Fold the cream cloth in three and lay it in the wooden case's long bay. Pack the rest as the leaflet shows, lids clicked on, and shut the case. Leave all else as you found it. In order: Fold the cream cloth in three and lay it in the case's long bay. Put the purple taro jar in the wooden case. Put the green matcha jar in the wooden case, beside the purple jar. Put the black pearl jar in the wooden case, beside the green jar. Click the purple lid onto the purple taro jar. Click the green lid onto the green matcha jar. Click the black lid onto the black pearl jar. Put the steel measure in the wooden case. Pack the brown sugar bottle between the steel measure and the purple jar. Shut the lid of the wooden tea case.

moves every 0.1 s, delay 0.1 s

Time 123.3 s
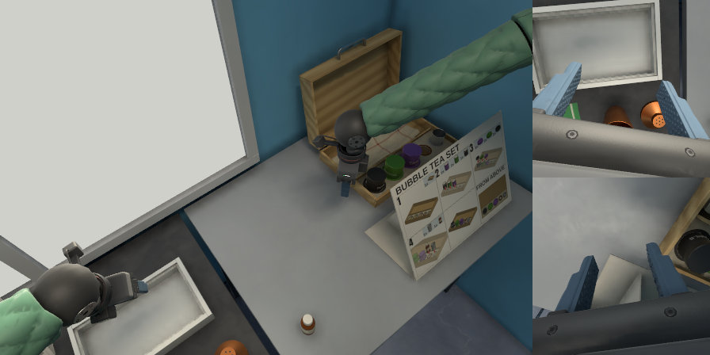C551 R535699394500600500528500596053e641573385 L409671315490594533596500529081e364572191

R476497451e474508504
R477495449e471505504
R479497449e470508503
R481497449e471508503
R482496448
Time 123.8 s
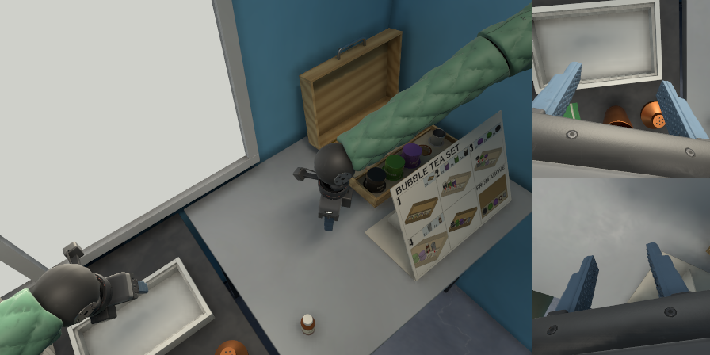C551 R521698367500600500528500596053e628575387 L409672315490594533596500529081e364573191

R483497448
R483496449
R483498448e464513499
R483499447e462514498
R483503448e460518496
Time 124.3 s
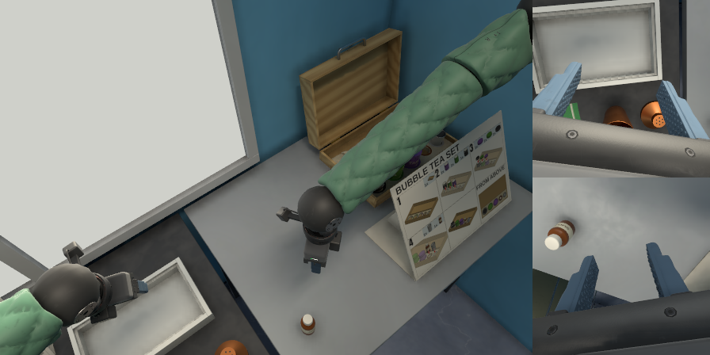C551 R511697339500600500528500596053e612580388 L409672315490594533596500529081e364573191

R484509450e461523494
R485519454e463529492
R488528462e467533490
R494531476e479531491
R499527491e490523493
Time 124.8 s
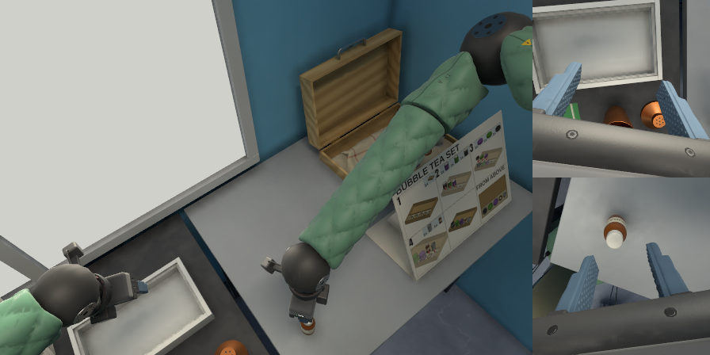C551 R503707316500600500528500596053e593593384 L409672315490594533596500529081e364573192

R501516497
hold
hold
hold
hold
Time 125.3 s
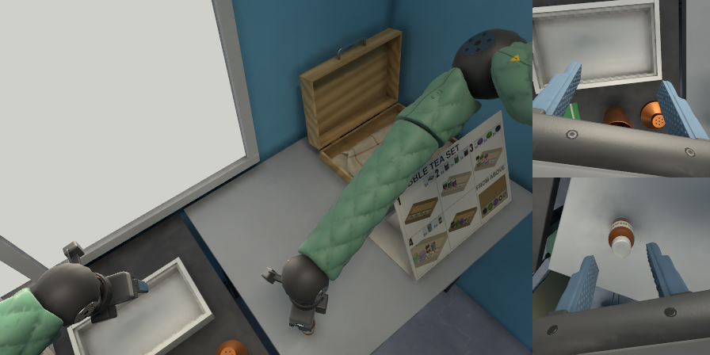C551 R503713315500600500528500596053e591599382 L409672315490594533596500529081e364573192

R501499500
R502500500
hold
R502499500
hold
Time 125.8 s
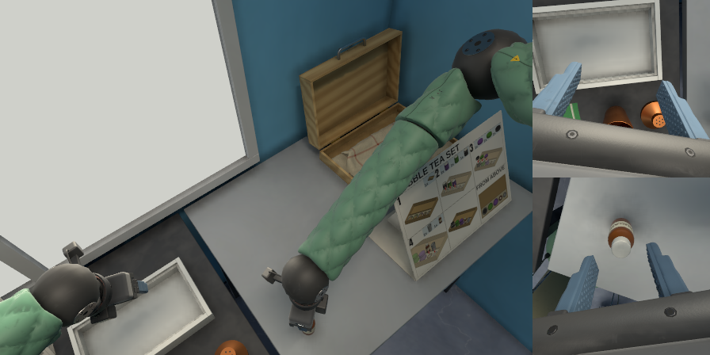C551 R503714315500600500528500596053e591599382 L409672315490594533596500529081e364573192

hold
hold
R502509499
R503519498
R503523497
R503521498e495514495
